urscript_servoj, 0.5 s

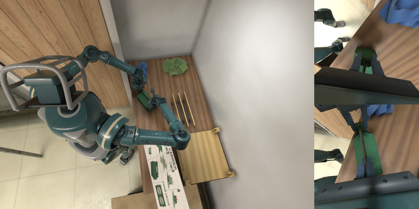R joints 83 66 -111 116 -89 34 -27, 411 -184 106, 20 54 -81, 94 -35 0, 4. L joints 96 -6 -120 72 -74 64 -38, 453 -71 106, -1 1 -100, 94 -35 -1, 27. Torso joints 427. Base. Camera -24 -460 1179, 37 18 -91, 51 -86 4
servoj([1.4437, 1.1582, -1.9330, 2.0254, -1.5508, 0.5878, -0.4737]) # right
rq_move(246) # right
servoj([1.6689, -0.1041, -2.0865, 1.2578, -1.2857, 1.1253, -0.6632]) # left
rq_move(191) # left
set_torso([0.427])
set_base([0.000, 0.000, 0.0000])

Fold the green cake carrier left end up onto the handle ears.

servoj([1.4430, 1.1623, -1.9324, 2.0252, -1.5483, 0.5892, -0.4776]) # right
rq_move(255) # right
servoj([1.6681, -0.1153, -2.0856, 1.2480, -1.2866, 1.1306, -0.6601]) # left
rq_move(198) # left
set_base([0.000, 0.000, -0.0004])
